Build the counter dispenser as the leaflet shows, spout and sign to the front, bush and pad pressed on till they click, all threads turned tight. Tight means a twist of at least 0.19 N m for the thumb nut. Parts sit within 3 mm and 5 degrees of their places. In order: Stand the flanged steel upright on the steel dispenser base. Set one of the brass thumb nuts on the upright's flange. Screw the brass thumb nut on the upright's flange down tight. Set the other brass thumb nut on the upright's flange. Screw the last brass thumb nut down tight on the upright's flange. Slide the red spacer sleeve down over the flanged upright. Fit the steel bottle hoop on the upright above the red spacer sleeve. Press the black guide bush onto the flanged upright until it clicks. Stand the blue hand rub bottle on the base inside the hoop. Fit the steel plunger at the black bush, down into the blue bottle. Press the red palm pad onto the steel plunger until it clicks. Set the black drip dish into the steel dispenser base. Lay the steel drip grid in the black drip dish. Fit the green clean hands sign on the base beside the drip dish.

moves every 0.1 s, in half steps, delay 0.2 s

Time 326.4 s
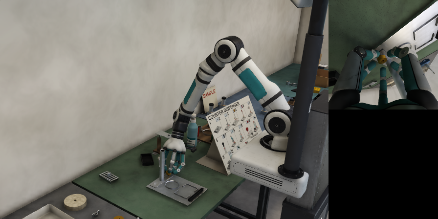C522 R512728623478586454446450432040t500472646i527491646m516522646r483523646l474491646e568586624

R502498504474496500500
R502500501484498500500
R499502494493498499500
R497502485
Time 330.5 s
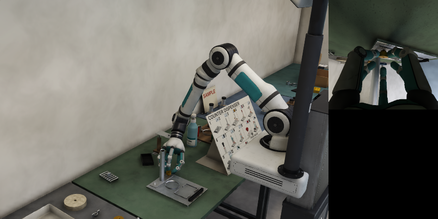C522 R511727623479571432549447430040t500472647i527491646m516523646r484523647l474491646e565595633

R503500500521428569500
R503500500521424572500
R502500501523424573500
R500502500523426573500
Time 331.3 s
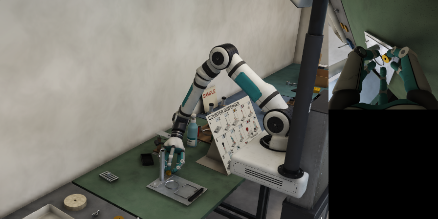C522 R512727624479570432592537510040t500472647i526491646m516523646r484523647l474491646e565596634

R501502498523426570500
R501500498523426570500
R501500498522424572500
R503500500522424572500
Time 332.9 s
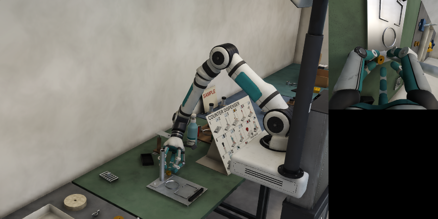C522 R512727624479571433408463489040t500472647i526491646m516523646r484523647l474491646e565595634

R502500501522426572500
R501500498520430568500
R499502489514456543500
R495502481504488511500
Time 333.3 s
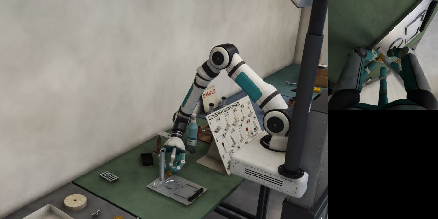C522 R512727624479570432458431441040t500472647i526491646m516523646r484523647l474491646e565595634

R497500485492528472500
R500500490481560444500
R502502491479574431500
R499502494477576427500
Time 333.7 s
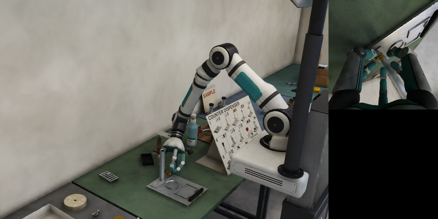C522 R511727622479571433456432442042t500470647i526491646m516523646r484523647l474491646e565595633

R500502497476576429500t500502500
R504502498476576429500
R507502498477576427500t500499500l502496500
R505502497477576427500t500499500l503492501
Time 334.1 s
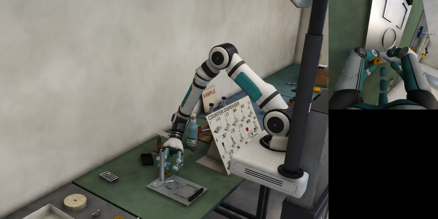C522 R510727622479571433407464491040t500473647i526491646m516523646r484523647l471497646e565595633

R505504494477576427500l504489501
R506504492475576426500l505488501
R504502493476576429500l506491500
R503500497477576430500l502499500
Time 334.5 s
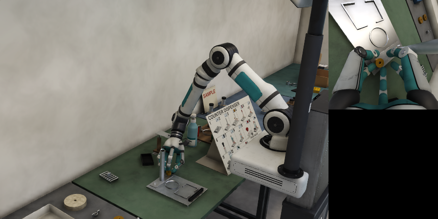C522 R511727622479571433413518546040t500472647i526491646m516523646r484523647l471493647e565595633

R504502498476576429500l499503500
R505502497477576427500r498496500
R505504494477574427500r496494500
R505504491476574429500r494493500
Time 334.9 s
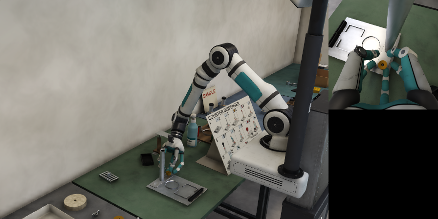C522 R510727622479571433470560574042t500472647i526491646m516523646r489529646l474490647e565595633

R504504493476576429500r494492500
R501500496476576429500r495492499
R504500498476576429500r499498500
R505502497477576427500m496501500r501501500
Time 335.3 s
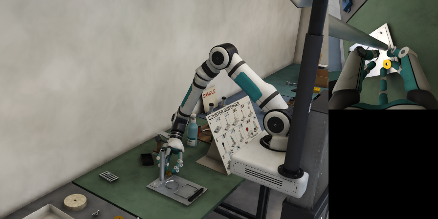C522 R510727622479571433545568558041t500472647i526491646m520522646r483522647l473491647e565595633

R507502495477576427500m494501500
R506504492476574429500
R505504491476574429500m491502501
R502502494477576427500m491501500
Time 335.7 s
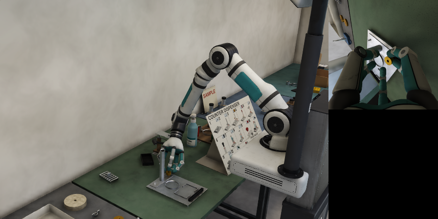C522 R511727622479571433593535508042t500472647i526491646m524520646r483522646l473491647e565595633

R501500498477576427500i500502500m495501500
R504502498476576429500i500504500m500501500
R505502497476576429500i501509500m502500500
R508502494478570433500i502511501
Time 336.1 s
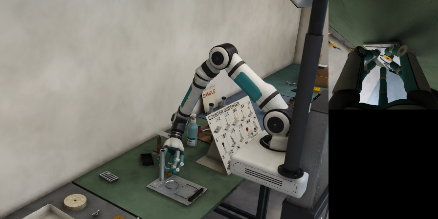C522 R510727622479571433587482454039t500472647i525484646m514523647r484522646l473491647e565595633

R506502492486544457500i503513501
Ri501512500
R500502497498502496500i499507499
Ri498500500
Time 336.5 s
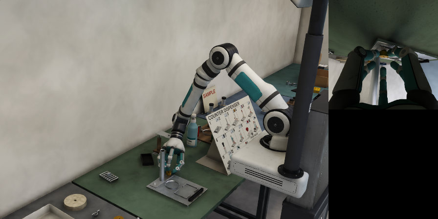C522 R511727621479571433548448430040t500472647i528493647m516522647r484522646l473491647e565595633

Rt500501500i499496500
R504500501
R505500509i499496500
R509500518502494507500i499497500
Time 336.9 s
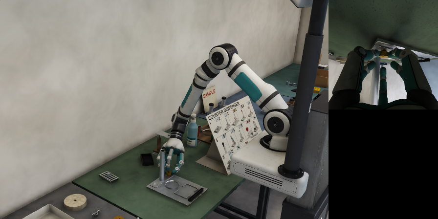C522 R511727621479571432548447430040t500471647i528494647m516522647r484522646l473491647e564595633

R506502515509468530500
R502502507517442555500
R502502501521428569500i500501500
R503500500523426573500
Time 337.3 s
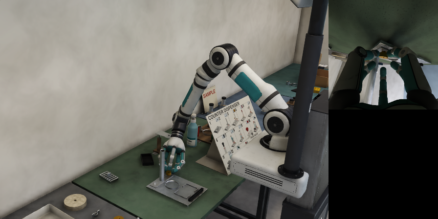C522 R512727624479570432565458437040t500472647i527491647m516522647r484522646l473491647e565596634

R501500498523426573500
R501500498521424572500
R503500500522424572500
R502500501522424572500
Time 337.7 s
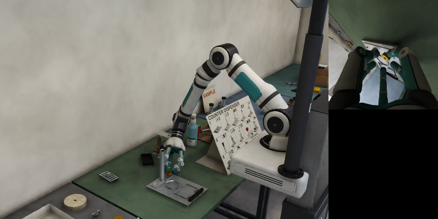C522 R512727624479571433598511481040t500472647i527492647m516522647r484522646l473491647e565595634

R502500501522426572500
R501502498522426572500
R501502498522426572500
R501500498523424573500
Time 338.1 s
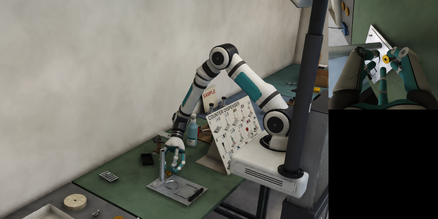C522 R512727624479571432573557537040t500472647i527492647m516522647r484522646l473491647e565595634

R502500501523424573500
R502500501522424572500
R503502500522426572500
R501502498522426572500
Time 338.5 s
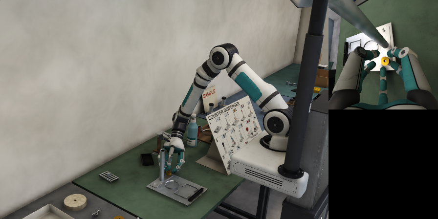C522 R512727624479571433505570572040t500472647i527492647m516522647r484522646l473491647e565595634

R501500498523424570500
R503500500523424570500
R502500501522424572500
R502500501522426572500
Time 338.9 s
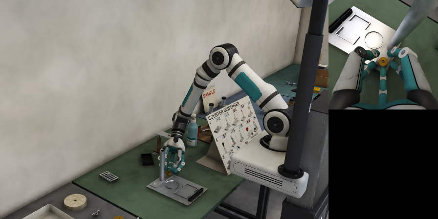C522 R512727624480571433435541563040t500472647i527492647m516522647r484522646l473491647e565595634

R501500498522426572500
R501500498523424573500
R501502498523424573500
R503502500522424572500
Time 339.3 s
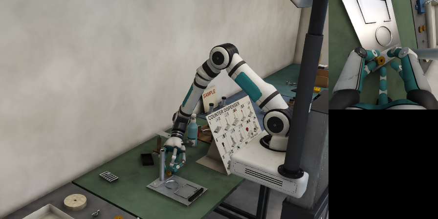C522 R512727624479571433402489518040t500472647i527492647m516522647r484522646l473491647e565595634

R503500500522424572500
R502500501522426572500
R500500500522426572500
R501502498521430566500
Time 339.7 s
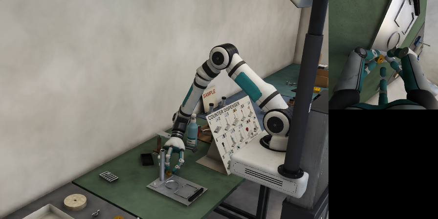C522 R512727624479571432428442462040t500472647i527492647m516522647r484522646l473491647e565595634

R499502489514456543500
R497502482504488511500
R497500485492528472500
R499500489481560444500
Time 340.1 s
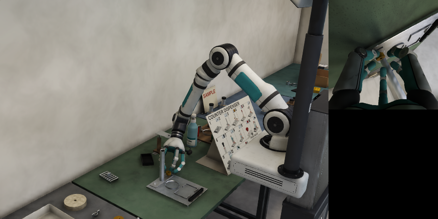C522 R511727623479571432474429434040t500472647i527492647m516522647r484522646l473491647e565595634

R500502490477574430500
R499502494477576427500t500503499
R501502498477578427500
R504502498476576429500
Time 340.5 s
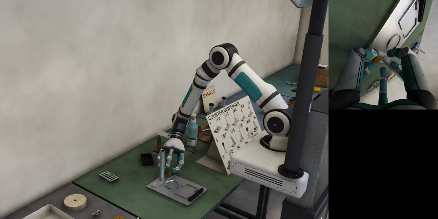C522 R511727621479571433426444464040t500471647i527492647m516522647r484522646l472492647e565595633

R505502497476576429500t500499500l503496500
R505502497477576427500t500499500l504495500
R508502494477576427500l504493500
R506502492475576426500l505491500
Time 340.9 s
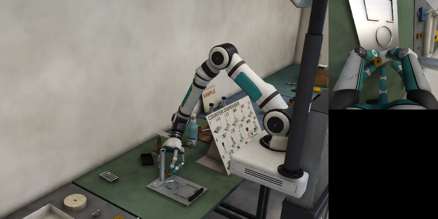C522 R510727622478571433403489520040t500472647i527492647m516522647r484522646l470500646e565595633

R504502493475576426500l506491500
R501502496477576427500l504494500
R503502497476576429500l500499500
R505502497476576429500r495495500l499502500
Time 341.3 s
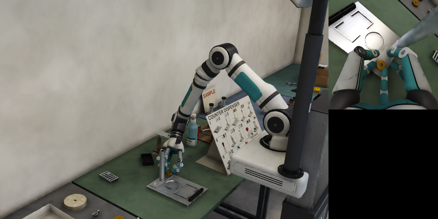C522 R510727622479571433437542565041t500472647i527492647m516522647r487527646l474490646e565595633

R507504495477576427500r493493501
R506504492477576427500r492492501
R505502491476576429500r493492501
R501500496476576429500
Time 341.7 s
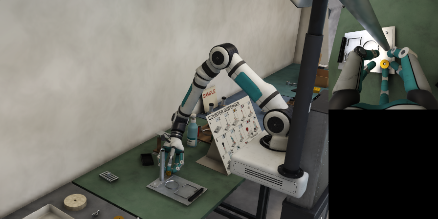C522 R511727622479571433508569572042t500472647i527492647m516522647r485526647l474491647e565595633

R504502498477576427500r501501500
R505502497477576427500m496501500r503502500
R507502495476576429500m494503500
R506504492476574429500m492504500
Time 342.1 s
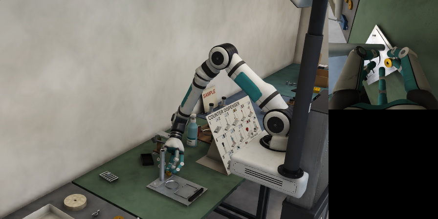C522 R510727622479571433575556536042t500472647i527492647m524518646r482521647l474491647e565595633

R505504491477574427500m490505500
R502502494477576427500m491503500
R503500497476576429500m495502500
R505502497476576429500m499500500
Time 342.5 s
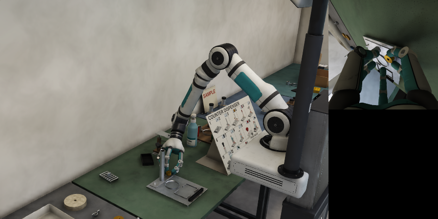C522 R511727622479571433597509480040t500472647i527489647m517523647r484522647l474491647e564595633

R507502495477576427500m502499500
R505502494478570433500i501510500
R505502491486544457500i501512500
R504504493493516484500i499511499
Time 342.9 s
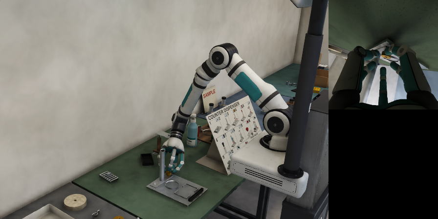C522 R511727622479571433563458435040t500472647i526483647m516523647r484522647l474491647e565595633

Ri498507499
Rt500501500i498503499
R502500501i499498500
R505500509i499495500
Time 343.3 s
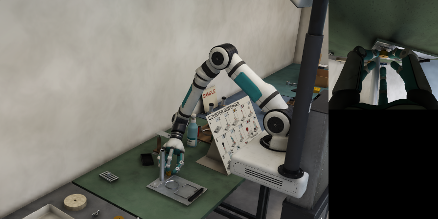C522 R511727621479571432548447430040t500471647i527496646m516523647r484522647l474491647e564595633

R509500518502494504500t500501500i500496500
R506500515509470530500i500497500
R502502507519442556500
R502502501521428569500
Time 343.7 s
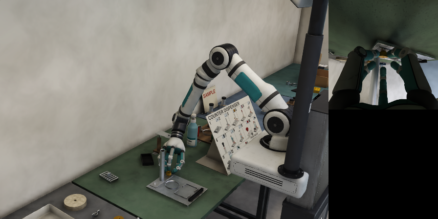C522 R512727624479571432553450432040t500472647i526492646m516523647r484522647l474491647e565595634

R501500498521424572500
R503500500521424572500
R503500500523426573500
R500500500523426573500
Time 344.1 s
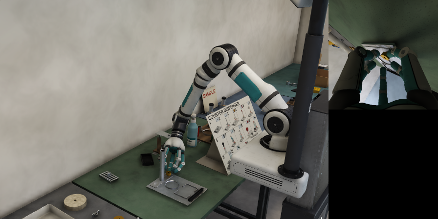C522 R512727624480570432595497468040t500472647i526491646m516523647r484522647l474491647e565596634

R500500500522424572500
R501502498522424572500
R503502500522426572500
R503500500522426572500
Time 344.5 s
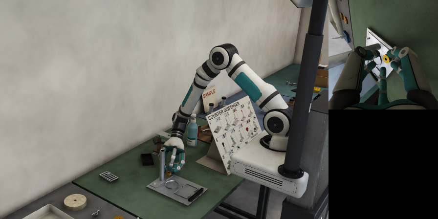C522 R512727624480571432584548525040t500472647i526491646m516523647r484522647l474491647e565596634

R502500501522424572500
R502500501522424572500
R501502498523426573500
R501502498523426573500
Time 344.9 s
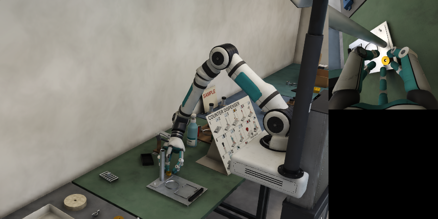C522 R512727624480571432524571566040t500472647i526491646m516523647r484522647l474491647e565596634

R501500498522424572500
R502500501523424570500
R503500500522426572500
R503500500522426572500
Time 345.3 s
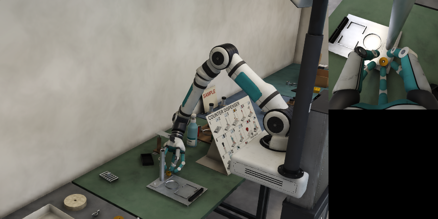C522 R512727624479571432450552569040t500472647i526491646m516523647r484522647l474491647e565595634

R503500500522424572500
R501500498523424573500
R500502500523426573500
R500502500523426570500
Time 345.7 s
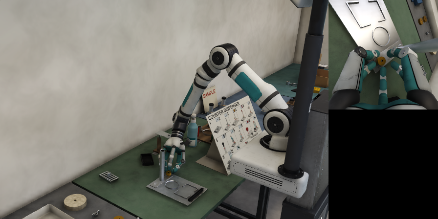C522 R512727624479571432405502532040t500472647i526491646m516523647r484522647l474491647e565595634

R503500500523424570500
R503500500522424572500
R503500500522424572500
R500502500522426572500
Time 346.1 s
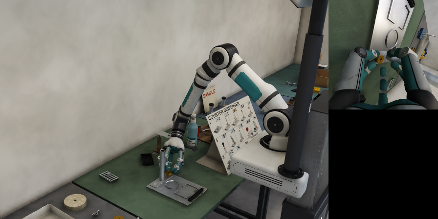C522 R512727624479571433416451475040t500472647i526491646m516523647r484522647l474491647e565595634

R500500497522430567500
R499502489514456543500
R497502482504488511500
R499502486492528472500
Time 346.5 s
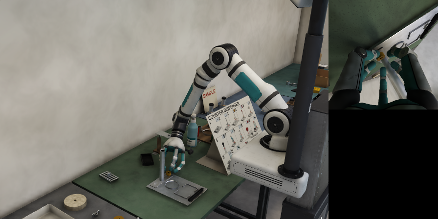C522 R511727624479571433471430435040t500472647i526491646m516523647r484522647l474491647e565595634

R500500490481560444500
R500502490476574431500
R499502494476578429500
R501502498477576427500t500502499
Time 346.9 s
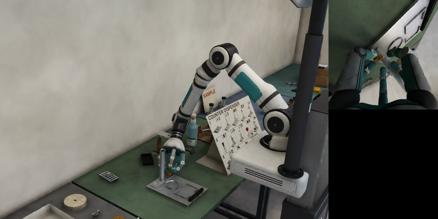C522 R511727622479571433440436451041t500470647i526491646m516523647r484522647l474491647e565595633

R504502498477576427500
R505502497477576427500t500500499l502496500
R505502497477576427500t500499500l503492500
R505502494477576427500l504489500
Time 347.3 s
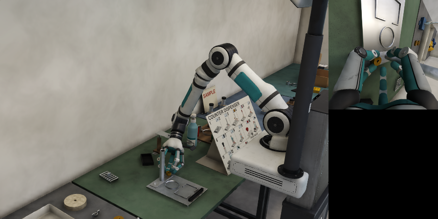C522 R510727622478571433403476506039t500473646i526491646m516523647r484522647l470499646e565595633

R505502491474576427500l505488501
R502502494476576429500
R501502498477576427500r499499499l502499500
R504502498477576427500r497497499l500503500
